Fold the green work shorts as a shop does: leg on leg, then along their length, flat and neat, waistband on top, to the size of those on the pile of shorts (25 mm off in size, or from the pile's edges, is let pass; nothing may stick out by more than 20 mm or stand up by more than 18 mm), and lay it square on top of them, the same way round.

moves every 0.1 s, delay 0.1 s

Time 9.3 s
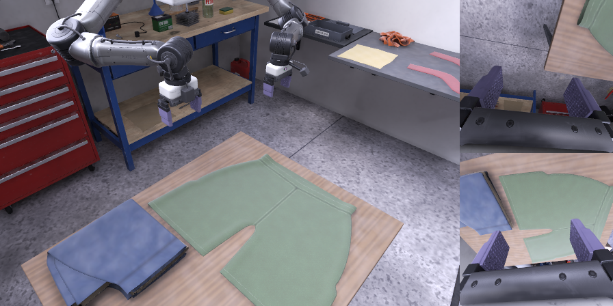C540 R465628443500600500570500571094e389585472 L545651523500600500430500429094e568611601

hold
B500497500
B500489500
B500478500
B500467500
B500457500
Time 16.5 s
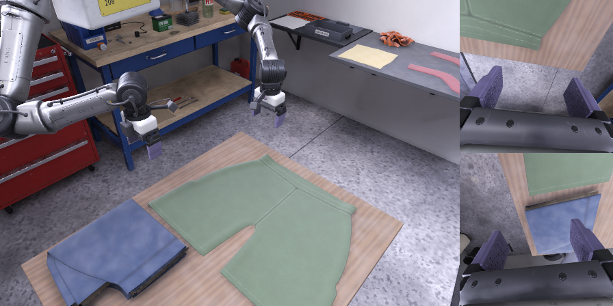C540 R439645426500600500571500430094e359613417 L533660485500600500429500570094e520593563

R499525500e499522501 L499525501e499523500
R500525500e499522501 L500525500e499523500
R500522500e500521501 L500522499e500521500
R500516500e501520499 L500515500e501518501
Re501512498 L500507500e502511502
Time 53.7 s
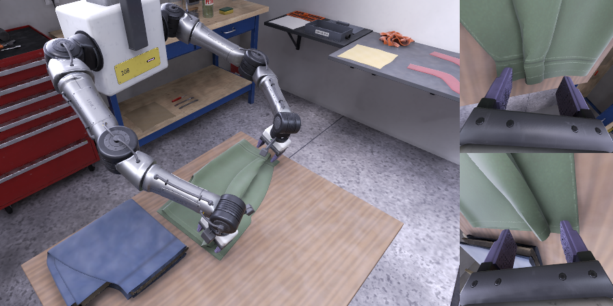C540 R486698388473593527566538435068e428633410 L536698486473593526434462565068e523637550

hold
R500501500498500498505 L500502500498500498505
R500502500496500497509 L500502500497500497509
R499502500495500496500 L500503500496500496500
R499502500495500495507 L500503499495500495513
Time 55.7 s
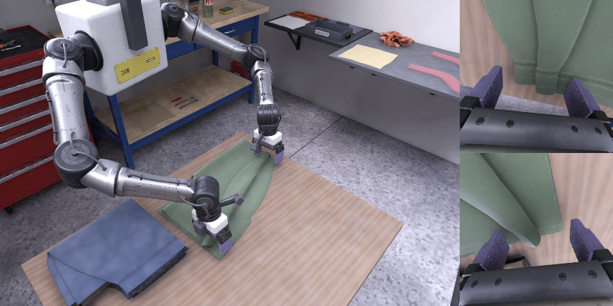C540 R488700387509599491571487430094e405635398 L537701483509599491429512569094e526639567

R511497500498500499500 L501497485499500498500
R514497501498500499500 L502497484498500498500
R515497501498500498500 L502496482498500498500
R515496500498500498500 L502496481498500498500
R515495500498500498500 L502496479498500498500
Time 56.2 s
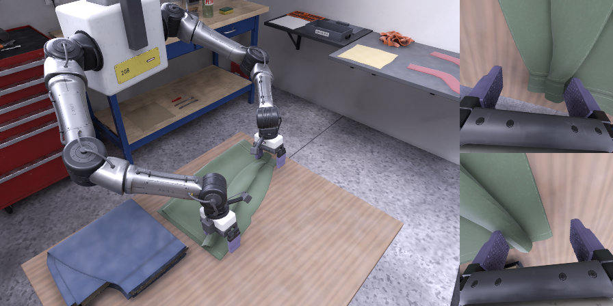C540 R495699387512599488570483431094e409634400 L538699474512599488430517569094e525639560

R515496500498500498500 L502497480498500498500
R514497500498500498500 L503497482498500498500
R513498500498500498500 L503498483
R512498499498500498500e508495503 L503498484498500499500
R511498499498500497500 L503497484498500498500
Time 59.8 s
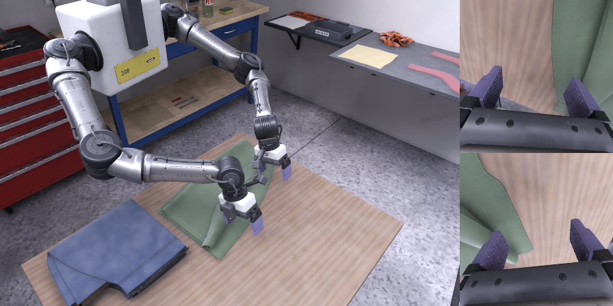C540 R510690394524595480573469439094e419632404 L537691448521596482426528562094e518635536

R486501521502494503500 L480501514501494502500
R484503524502493504500 L476503516502494502500e504502511
R484504526502493503500 L475503516502493502500
R485505524503494503500 L477503514502493502500
R486505521503494503500 L479504513502494503500
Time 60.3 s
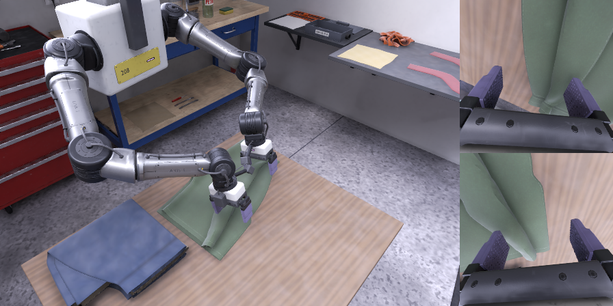C540 R502691406521597486581475447094e413632401 L526692456520597487419524553094e521637542

R490504516502494503500 L485505510501495502500
R493505510501495503500 L490505506501495502500
R496506506 L493506503
R496507504501499501500 L494506502
R496508503 L496508502
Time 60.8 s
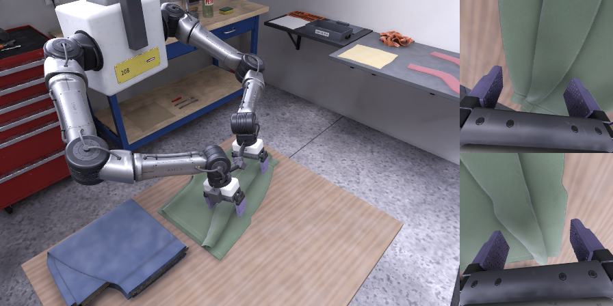C540 R498694412518598490586480453094e411633400 L519694460518598490414520547094e520640545

R497509502 L497509502
R498509501 L498509502
R498508501 L498508501500500501500
R498508501 L499508501
R498508500500500501500 L499508500
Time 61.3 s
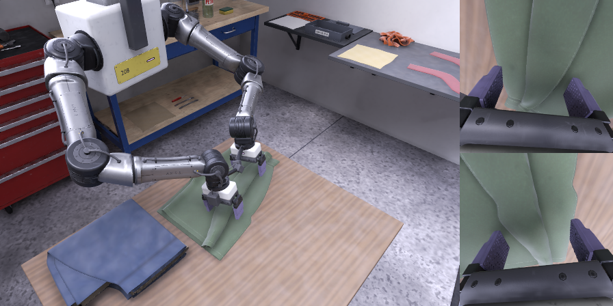C540 R496699413517598490586480453094e410636401 L518699461517598490414520547094e519642545

R499508499 L499508500
R500507499 L499507500501500500500
R501504499 L501503499
R503501498 L503501498
R505499497 L505499498
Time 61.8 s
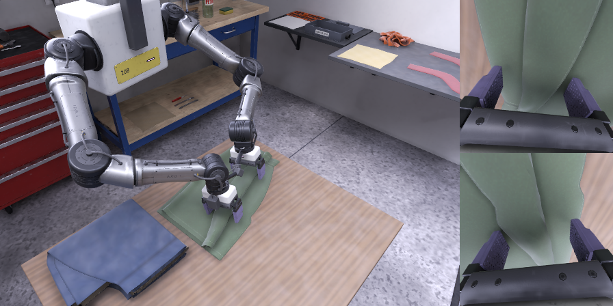C540 R496702413516598490586481453094e410638402 L517702460517598491414519547094e518644545

R506499497 L506499498
R506499497e506496501 L506499497
R506500497 L506500497
R507500496 L506500496
R507500496 L506500496
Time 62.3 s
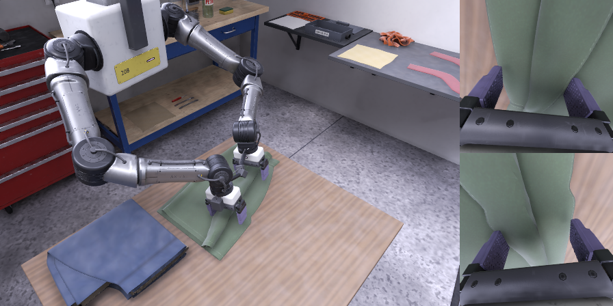C540 R499702411516598490586481453094e413636402 L521702459517598491414519547094e518643544

R508499496 L506500496
R508499496 L507500496
R509500496 L508500496
R508500495 L508500496
R508500495 L507500497
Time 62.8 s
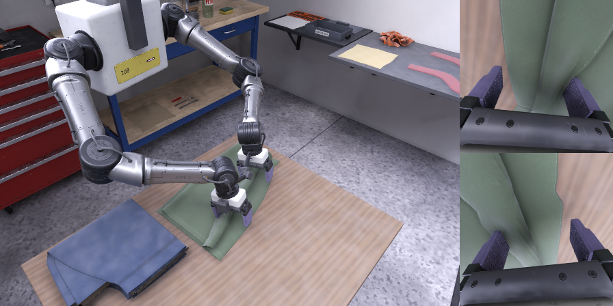C540 R503702409516598491586481453094e416637404 L524702457517598491414519547094e517643542

R508500496 L507500497
R507500497 L507500496
R506499496 L506499496
R506499496 L505499497
R506500497 L505500497
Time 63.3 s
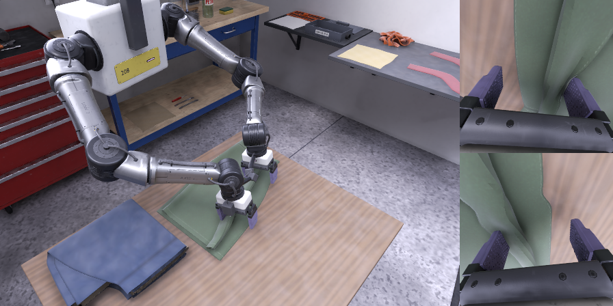C540 R507702407516598490586481453094e420637406 L528702455517598491414519547094e517642539

R505500498 L505500498
R504500498 L503500498
L502500499
hold
hold
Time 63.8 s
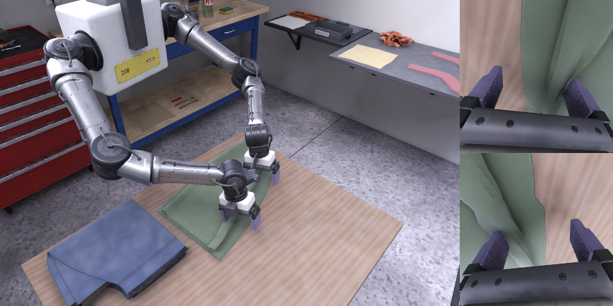C540 R509702406516598490586481453094e422636408 L530702454517598491414519547094e516642538

L500500500
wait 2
R502500499 L501500499
R503500498 L503500498500500501500
R505500498 L504500498
R505500497501501500500 L504500498
R505500497 L504500497
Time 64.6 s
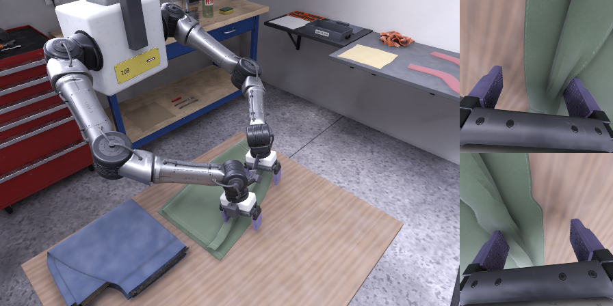C540 R510702405516598491586481453094e423636409 L531702453516598491414518547094e516641537

R505500497500500500500 L505500497500500501500
R506500497 L506500496
R507500497 L507500497
R507500496 L506500496501500501500
R507500496 L506500496
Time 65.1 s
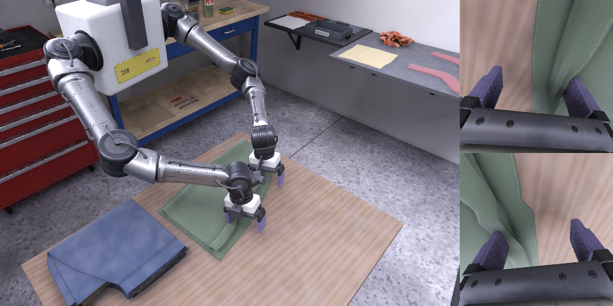C540 R513702403516598491586482453094e427636411 L534702452515598491413517547094e515641535

R507500496500500499500 L507500496
R507500496 L508500497
R507500497 L507500496500500501500
R508500497 L507500496
R507499496 L507499496501500501500
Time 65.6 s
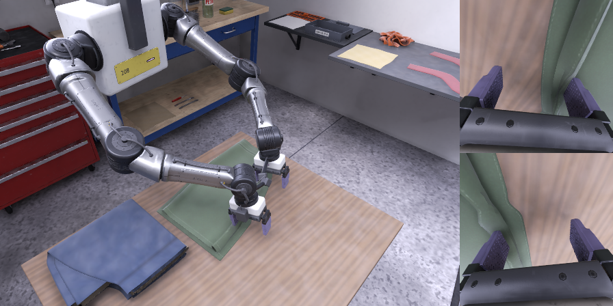C540 R517702401517598491586481453094e430636414 L537702450513599492413515547094e513640531

R507499496 L507499497
R506499496499500499500 L506499496500500501500
R506499497 L506500497
R505499498 L505500497
R505499498 L505499497501500500500
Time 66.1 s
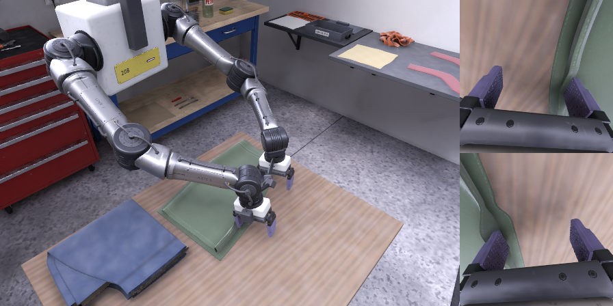C540 R521701399518598491586480453094e434636417 L541702448511599493413513547094e511638527

R504499497 L504499497501500501500
R503499498 L503500498
R502500499 L502500499
R501501500500500499500 L501500500
R500500500
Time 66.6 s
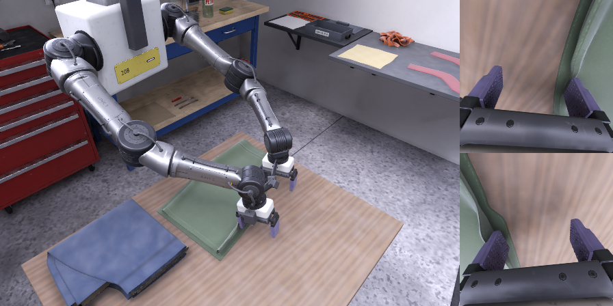C540 R523701399518598491586480453094e437635419 L543701447510599494413512548094e509637524

hold
hold
hold
R502500499 L502500499
R504500497499500500500 L505500497500500499500
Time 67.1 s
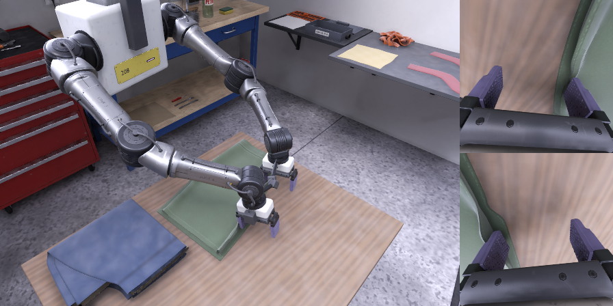C540 R523701398519598491586479453094e436635419 L543701447510599494413512548094e510637524

R506500497 L506500496
R506500497499500499500 L506500497499500499500
R506500498 L505500497499500499500
R505500497 L506500497
R506499497500500499500 L506500496500500499500
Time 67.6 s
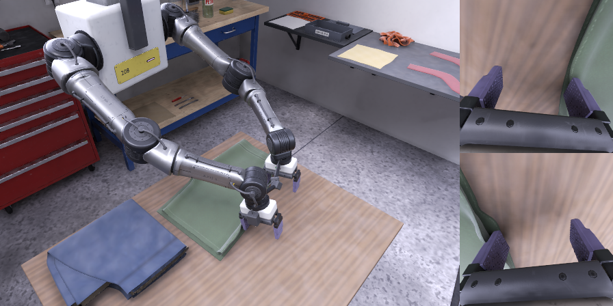C540 R525701397519598489585478453094e440635423 L546702445512599493413514547094e507636521

R506499496499500499500 L506500497500500498500
R506500497499500499500 L505500497
R505499498 L505499498
R503495498 L503495498
R501491499 L501491499
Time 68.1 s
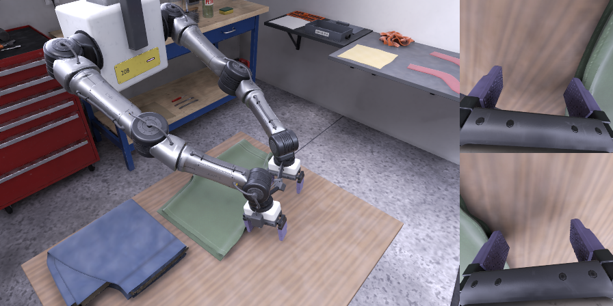C540 R528701395521597489585476453094e445634428 L549702444514599493413515548094e504634516

R500488499 L501488500
R500487500 L500487500
R500487501 L500487500
R500489500 L501488500
R500492500 L500491500499501500500
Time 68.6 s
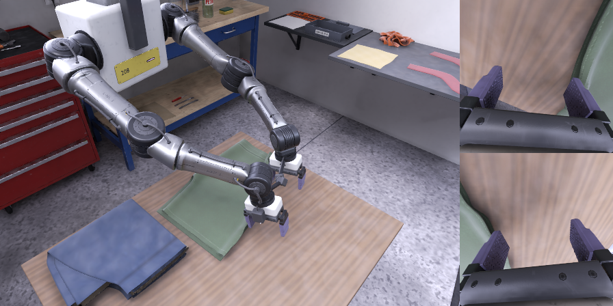C540 R528695395521597488585476453094e443631424 L549695443514599493413515548094e507633518

R499495499500501500500 L499495501
R497498499500502500500e498497494 L499499504500503499500
R495500498500503501500e496496494 L498500506500504499500e510500512
R492500496500504501500 L497500510500504500500e513501518
R489500495501503501500 L497500515500504500500e515503525
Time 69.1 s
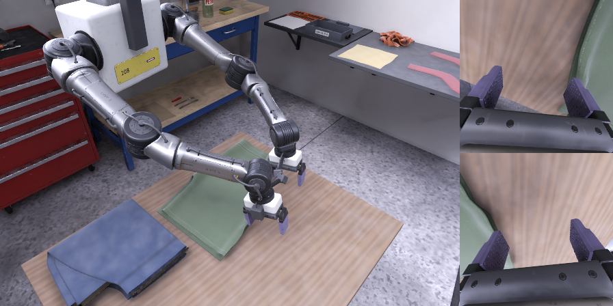C540 R527692395520597488584476451094e441630421 L548693444515599492416517551094e511632523

R485501493501503501500 L496501519500504500500e516504528
R482501492501503501500 L494501522500504500500
R481501490501503501500 L494500525499504500500
R480500489501503501500 L494500527499504500500
R478500489501503501500 L493500529500504500500
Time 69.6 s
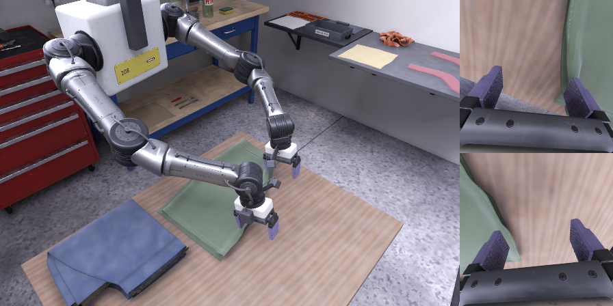C540 R519692391518598488581479446094e433630413 L546693455515598490420518557094e520634538

R477500489500503501500 L492501529500504500500
R477501488500503501500 L492501529500504500500
R477501489501503500500 L493500530500504500500
R478501490501502500500 L493500529500503500500
R479501490500502501500 L493501527500502500500
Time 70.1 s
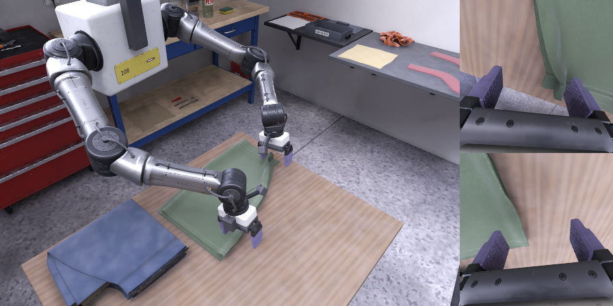C540 R507693385516598488578480441094e421631405 L542693471515598488424519563094e526636557

R482500490500502501500 L494501523500502500500
R485500492 L496500519500502500500
R491500495501501500500 L498500512
hold
L500500500
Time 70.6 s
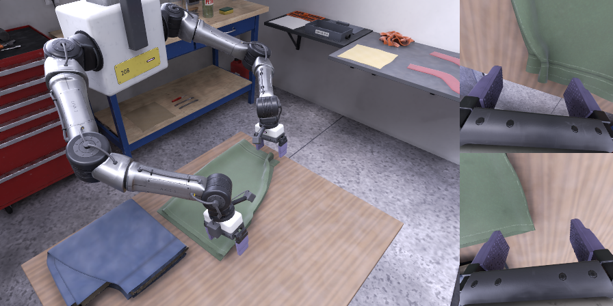C540 R498693380515598488577481439094e413631400 L539693482515598487427519565094e528636569

hold
hold
hold
R501499501500498501500 L501502499
R501498502500495501500 L502504498
R502498503500493501500e502494499 L502506497501501501500
